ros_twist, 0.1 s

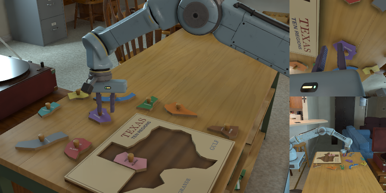R 718 67 66, -9 18 -98, 89 45 0, 27. Base. Camera 205 698 530, 44 -77 -47, -87 -49 0

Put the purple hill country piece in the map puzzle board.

twist: {linear: {x: 0.121, y: -0.096, z: -0.024}, angular: {x: 0.01, y: -0.02, z: -0.75}}
gripper: {position: 0.027}
cmd_vel: {linear: {x: 0.000, y: 0.000}, angular: {z: 0.00}}
